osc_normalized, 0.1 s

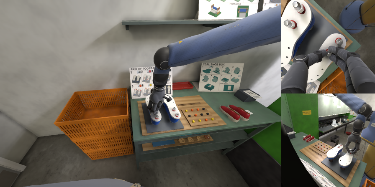R 565 89 147, 0 0 -100, -90 43 0, 4, tips 0 -16 176, 15 9 177, -15 13 178. Base. Camera 136 28 639, 72 29 -64, 37 -93 0

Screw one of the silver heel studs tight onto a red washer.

[-0.001, -0.003, 0.004, -0.004, 0.002, -0.284, 1.00, 0.000, 0.000, 0.000, 0.000, 0.000, 0.000, 0.000, 0.000, 0.000, 0.000, 0.000, 0.000]
